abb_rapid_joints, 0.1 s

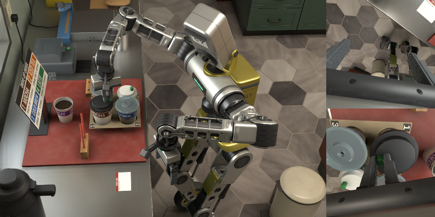R joints 116 39 -104 99 110 -90 -28, 443 -162 178, 1 0 -100, 100 -8 1, 13. L joints -22 129 35 102 126 -89 31, 394 314 251, 0 0 -100, 0 -100 0, 110. Torso joints 435. Base. Camera 813 1167 1461, -30 -65 -70, -92 40 3
T_ROB_R: MoveAbsJ [115.9,39.0,-104.0,99.0,109.7,-89.7,-28.1], vmax, fine, tool0;
T_ROB_R: g_MoveTo 13.5;
T_ROB_L: MoveAbsJ [-22.0,128.7,34.7,102.1,126.1,-88.8,30.8], vmax, fine, tool0;
T_ROB_L: g_MoveTo 110.0;
Set_torso [435.2];
Set_base [0.0,0.0,0.0];

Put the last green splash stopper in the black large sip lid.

T_ROB_R: MoveAbsJ [115.8,39.0,-104.0,99.1,109.6,-89.6,-28.1], vmax, fine, tool0;
T_ROB_R: g_MoveTo 29.5;
T_ROB_L: MoveAbsJ [-22.1,128.8,34.7,102.0,126.1,-88.8,30.8], vmax, fine, tool0;
